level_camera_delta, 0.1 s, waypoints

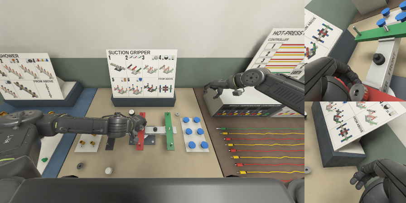R 327 428 381, 0 100 0, -64 0 76, 40, tips 13 13 105, 20 65 106, 5 65 105, -9 34 55, -18 33 50. L -62 530 229, 1 100 0, -58 0 -81, 24, tips 12 -21 104, 20 -58 105, 5 -58 105, -8 -34 53, -18 -33 48. Base. Head 0 52. Camera 649, 0 79 61, 100 0 0

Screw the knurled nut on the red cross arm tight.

R500500500500499499500t500500500i500500500m500500500r500500500l500500500 L502500501501534501485t502484496i499506498m500506498r500500500l501500499 B500500500 E501499
